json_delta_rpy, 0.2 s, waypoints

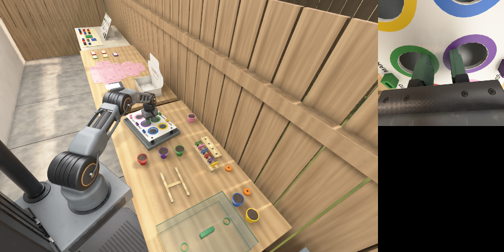R 616 234 862, 0 0 -100, -97 23 0, 27. Base. Camera -15 -493 1691, 62 41 -67, 59 -80 6

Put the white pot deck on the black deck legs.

{"arm": {"position": {"x": -0.1, "y": 0.1, "z": -3.0}, "grip": 0.00}, "base": {"forward": -0.2, "left": 0.0, "turn_left": 0.0}}
